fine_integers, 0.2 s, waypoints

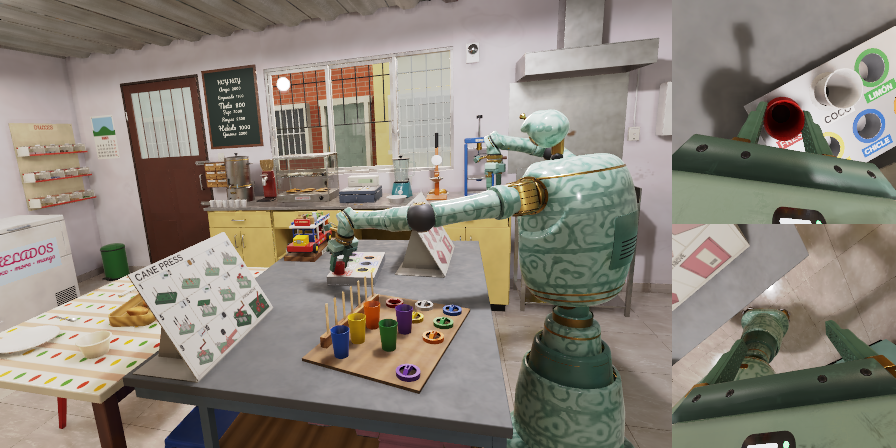R 431 -174 1130, -1 0 -100, 26 -97 0, 110. L 600 577 922, 39 -1 -92, -1 -100 1, 47. Base. Camera -610 1439 1413, 79 -57 -21, -59 -80 -7
43058,-17413,112971,-31128,-4124,124,11000,59984,57687,92198,30737,-64,6176,4668,0,0,0

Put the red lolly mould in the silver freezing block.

43061,-17406,112965,-31128,-4125,129,11000,59952,57759,92135,30736,-65,6153,6270,1,1,0
